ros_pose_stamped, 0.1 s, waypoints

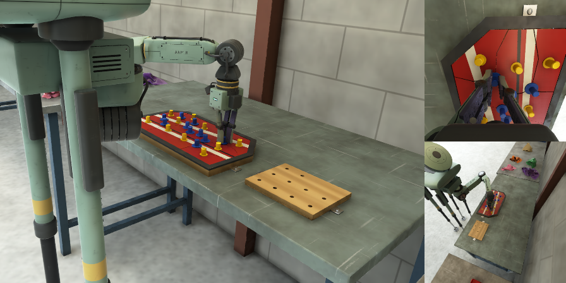R 600 36 43, 0 0 -100, -100 2 0, 11. Base. Camera -132 -711 446, 63 68 -37, 75 -66 6
pose: {position: {x: 0.6000, y: 0.0364, z: 0.0434}, orientation: {x: -0.700, y: 0.714, z: 0.001, w: 0.002}}
gripper: {position: 0.0111}
base: {forward: 0.0000, left: 0.0000, turn_left: 0.000}

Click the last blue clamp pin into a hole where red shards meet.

pose: {position: {x: 0.6000, y: 0.0363, z: 0.0444}, orientation: {x: -0.701, y: 0.714, z: 0.002, w: 0.002}}
gripper: {position: 0.0233}
base: {forward: 0.0003, left: 0.0000, turn_left: 0.000}
